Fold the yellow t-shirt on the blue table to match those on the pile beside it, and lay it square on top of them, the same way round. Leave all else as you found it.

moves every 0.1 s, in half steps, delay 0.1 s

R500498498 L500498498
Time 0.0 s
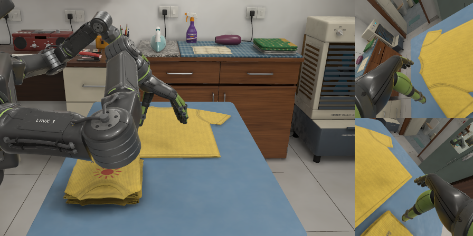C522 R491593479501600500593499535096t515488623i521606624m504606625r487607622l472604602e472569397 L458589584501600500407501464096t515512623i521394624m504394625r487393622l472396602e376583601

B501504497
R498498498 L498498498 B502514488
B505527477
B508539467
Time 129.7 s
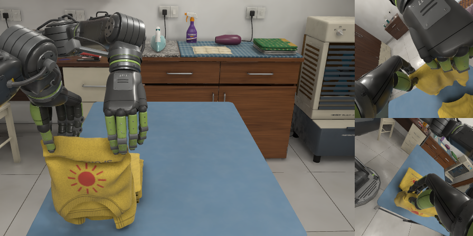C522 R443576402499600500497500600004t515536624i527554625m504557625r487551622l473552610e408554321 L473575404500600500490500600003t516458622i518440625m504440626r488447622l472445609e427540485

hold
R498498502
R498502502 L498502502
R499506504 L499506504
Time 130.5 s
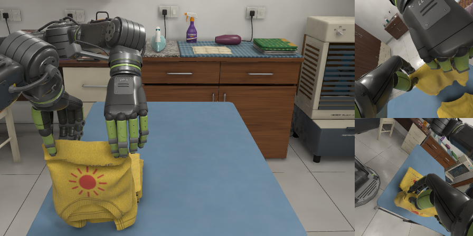C522 R443578403500600500497500600004t515536624i527554625m504557625r487551622l473552610e408555321 L473577405500600500490500600003t516458622i518440625m504440626r488447622l472445609e427541486

R497512513 L496512511
R497510515 L497512515
R497510515 L498510517
R498508517 L498508519498500498500
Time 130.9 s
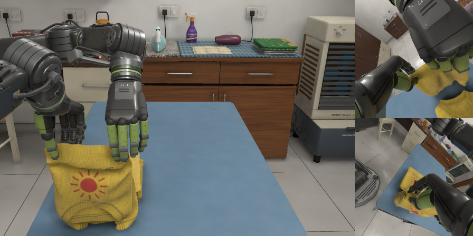C522 R443581405500600500497500600004t515536624i527554625m504557625r487551622l473552610e408556322 L473580407500600500490500600003t516458622i518440625m504440626r488447622l472445609e428543489

R497508523498500498500 L497508523496500499500
R497506530e516496515 L497506530
R496504536496500499500e521490522 L496504536496500501500
R495504540 L495504540496500499500
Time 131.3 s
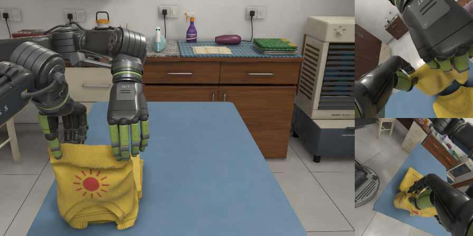C522 R443583410500600498497502600004t515536624i527554625m504557625r487551622l473552610e411556324 L473582412500600498490502600003t516458622i518440625m504440626r488447622l472445609e428545495

R496504546496500499500 L496504544496500499500
R494504546496500499500 L497504548496500499500
R494504546496500501500 L497504548494500501500e493508543
R494506546496500501500 L496508546494500501500
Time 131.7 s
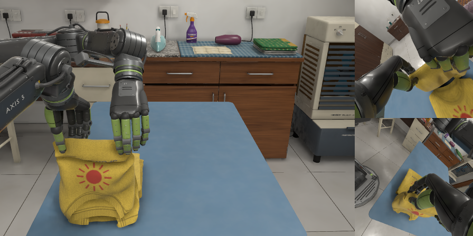C522 R443585419500600495497505600004t515536624i527554625m504557625r487551622l473552610e417555331 L473584422501600494490506599003t516458622i518440625m504440626r488447622l472445609e427547505

R496508544494500499500 L496508544494500499500
R498510544491500498500 L496510544491500498500
R496512544491500498500 L498512544491500498500
R496514544492500500500 L498516544492500500500
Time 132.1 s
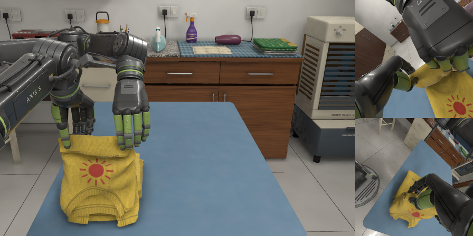C522 R442587429500599489497511599004t515536624i527554625m504557625r487551622l473552610e423554340 L472586431502599489490511599003t516458622i518440625m504440626r488447622l472445609e424550515

R497516542492500500500 L497516542490500500500
R497518542492500500500e521492548 L497518542490500500500
R497518540492502500500 L495518542492500500500
R495516540491500498500 L497518540492500500500
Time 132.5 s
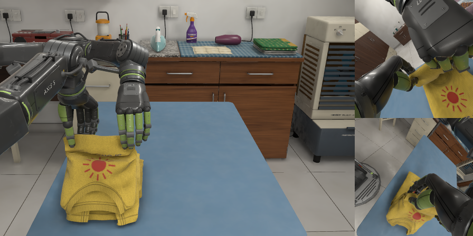C522 R442591438500598482497518598004t515536624i527554625m504557625r487551622l473552610e428553350 L472590440502598482490518598003t516458622i518440625m504440626r488447622l472445609e421556524

R496516538491500498500 L496518538492500500500e484518528
R496516536492500500500 L498518535492500500500
R497510521 L499508521
L497502507
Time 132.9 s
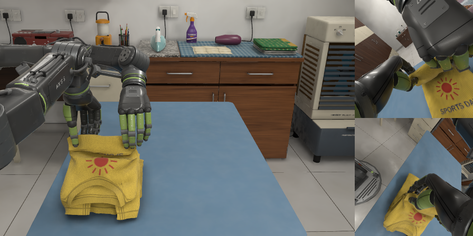C522 R442595446500597476497524597004t515536624i527554625m504556625r487551622l473552610e431552360 L472595448502597476490524597003t516458622i518440626m504440626r488447622l472445609e416561531

hold
hold
hold
hold
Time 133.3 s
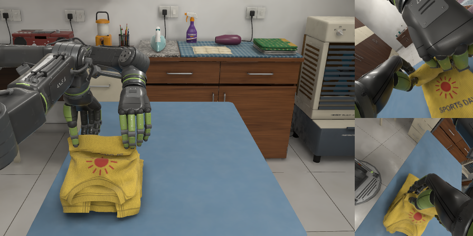C522 R442595446501597476498524597004t515536624i527554625m504556625r487551622l473552610e432552361 L471595448502597476490524597003t516458622i518440626m504440626r488447622l473445609e416561532

R498498498
R497498497
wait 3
R499502504498500500500 L497500505498500498500
R498504511496500499500 L498504511
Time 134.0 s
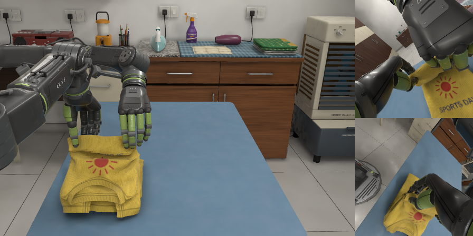C522 R442595446501597476498524597004t515536624i527554625m504556625r487551622l473552610e432553360 L472595448502597476490524597003t516458622i518440626m504440626r488447622l472445609e416561532

R497508515496500499500 L498508517496500499500
R496508519496500499500 L496510519
R497510521496500499500 L497512521496500499500
R497512523496500499500 L497512521494500499500
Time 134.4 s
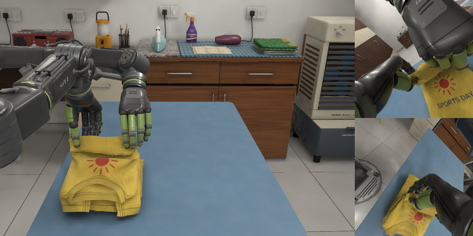C522 R442597449501596473498527596004t515536624i527554625m504556625r487551622l473552610e433553365 L471597451503596474491526596003t516458622i518440626m504440626r488447622l473445609e414564535

R498514525494500501500 L498514525494500499500
R498514527494500501500 L498514525494500499500
R496512528494500499500 L496514528494500499500
R496512528493500497500 L496514528494500499500
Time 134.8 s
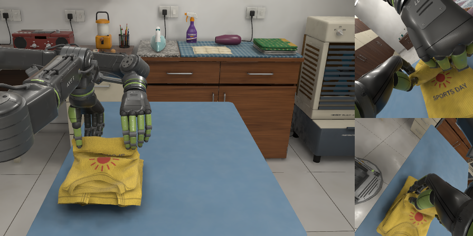C522 R442601454500595469497531595004t515536624i527553625m504556625r487551622l473552610e434553372 L471600457503595469491531595003t516458622i518440626m504440626r488447622l472445609e411567538

R496514528493500497500 L497514530492500500500
R498514527494500499500 L498514527492500500500
R498514527494500499500t504534484e499496541 L498514527494500499500e488510511
R496512528494500499500 L498514525494500499500e488508511
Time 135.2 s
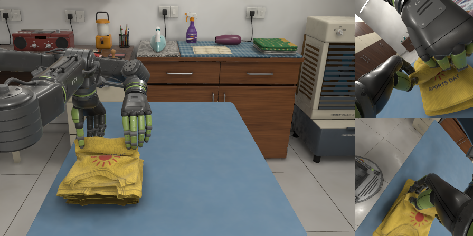C522 R441604461501593464498536593004t515536624i527553625m504556625r487551622l473552610e434553381 L471603463504593464491536593003t516458622i518440626m504440626r488447622l472445609e407571541

R496512528494500499500 L498512527492500500500
R498510525494500499500m500491496l500499499 L496512526492500500500
R497510523494500499500 L498510525494500499500
R495510524494500499500 L497510523496500499500
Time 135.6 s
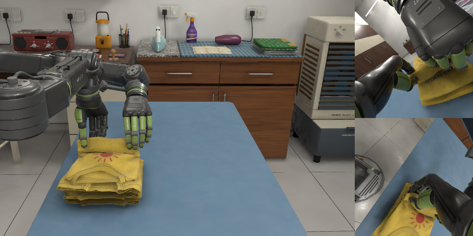C522 R441607467501591459498541591004t515536624i527553625m504556625r487551622l473552609e434553390 L470606469504591459491542590003t516458622i518440626m504440626r488447622l472445609e403574544

R497508521496500499500m501491496 L497508521496500499500
R497506521496500499500 L496506519496500499500
R498506519496500499500 L498506517496500501500
R498506517 L500506516496500501500
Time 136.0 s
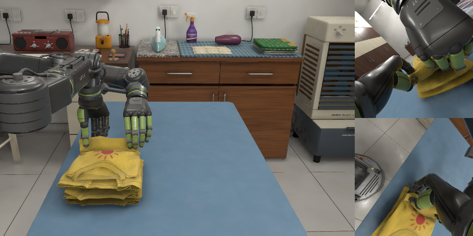C522 R441609472501589455498545589003t515536624i527553625m503556625r487551622l473551609e432553397 L470608474504589455492545589003t516458622i518440626m504439626r488447622l473445609e401576545

R497504513498500500500 L499504513
R496502509 L498502509
L499500504500500498500
hold
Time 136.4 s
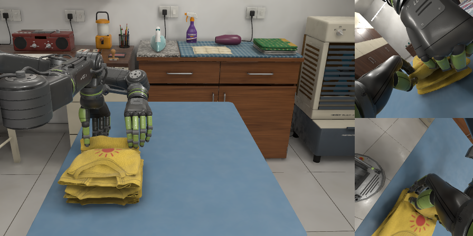C522 R441610475501588453498547588004t515536624i527553625m503556625r487551622l473551609e431554402 L470610477504588453492547588003t516458622i518440626m504439626r488447622l472445609e400577546

hold
hold
R500498502 L498498502
R501500504 L499498504
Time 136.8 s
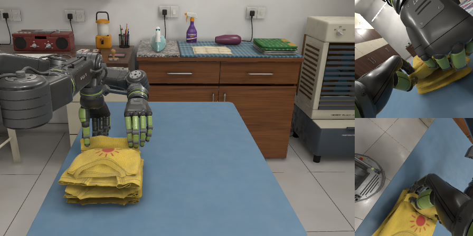C522 R441610475501588453498547588004t515536624i527553625m503556625r487551622l473551609e431554402 L470610478504588453492547588003t516458622i518440626m504439626r488447622l472445609e400577546

R499500506 L499500506
R499500506 L501500506
R499498504 L501498504
R500498502t504534484 L500498502
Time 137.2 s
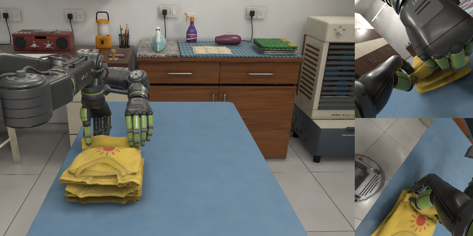C522 R441611477501588453498547588003t515536624i527553625m503556625r487551622l473551609e431554404 L471610479504588453492547588003t516458622i518440626m504439626r488447622l472445609e400577546

R500498500502500500500t503526489i493488495m501494497r501499499l499503501 L500498500502498502500t502484493i502515495m500509496r500498500l500498500
R498496498504500499500t501510497i494497498m501500499r500506500l500507501 L500496498504498501500t500500499i502504498m500501498r500492500l499492500
R499494496508500500500t501495500i496508500m501507500r500512500l499511500 L498494498508500500500t499511502i502497499m500497499r500490500l499491500
R499494496510500500500t501496500i498506499m500504500r500508499 L497492497510500500500t498512502m500497499l500491500
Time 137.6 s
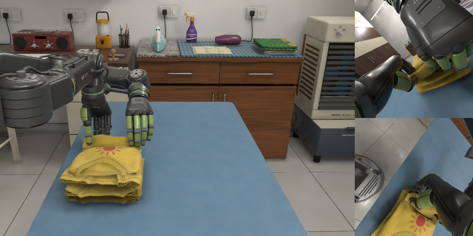C522 R441610477501589455498545589006t514536624i522556626m504558625r487555622l473556610e431554404 L471610480504589455491545589007t516461622i521439625m504439626r488443622l472441610e400577546

R499492494510500500500t502489500i498512499m500510500r501513499l500508500 L499492494510500500500t499515502i501492500m500493500r500491500l501492500
R499492494510500500500t501493500i499508500m500505500r500506500l500507500 L499492494511500502500i500493501r500493500l501493500
R499492494512500499500t501489499i500508500m500507500r500508500l500509500 L499490496511500502500i500494500m500494500r500493500l500493500
R497492495513500501500t500494500m500504500l500508500 L497490497513500501500t500504500i500495500m500496500r500494500l500494500e508478500
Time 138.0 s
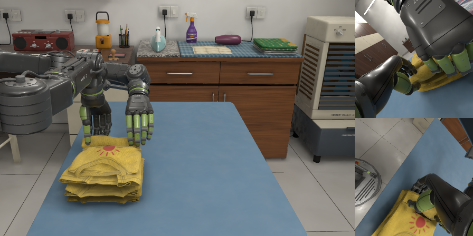C522 R441609477501592462498538592026t515526624i520568625m504567625r488567621l472567609e432555399 L471609479504592462491538592029t515476625i521432625m504432625r488432622l473431610e401574546

R499492496513500501500t500495500i500505500m500506500r500506500l500508500 L497490495513500501500t500503500i500496500m500496500r500495500l500495500
R499492496512500499500t499497500i500504500m500505500r500505500l500506500 L497490497512500499500t500503500i500496500m500496500r500496500l500496500
R499492494510500500500t500498500e503496479 L499492496510500500500
R497492495508500500500e502500483 L499492496508500500500
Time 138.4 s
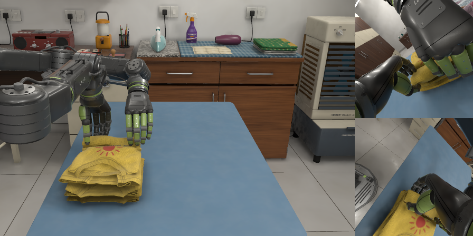C522 R441608477501596470497530596038t515520624i521573625m504574625r487574621l472576609e433557394 L471608479503596471491530595038t515480625i521427625m504427625r488426622l472424610e402570546

R499494496508500500500e502506489 L497494497508502500500r500499500
R498496498506500501500e500506492 L497494497506502501500
hold
hold
